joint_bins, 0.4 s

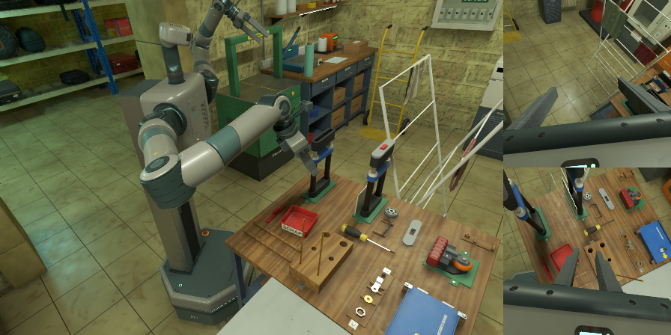R joints 105 60 -86 117 -89 76 31, 608 -267 1176, 41 24 -88, 47 -88 -2, 34. L joints 70 117 -8 126 -68 92 62, 301 528 1427, 74 14 -66, 46 -82 34, 128. Torso joints 754. Base. Camera 630 -1055 1709, -22 80 -56, 97 23 -7

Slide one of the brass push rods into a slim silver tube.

129 155 122 121 123 137 123 68 128 128 128 128 128 128 128 255 128 128 128 128
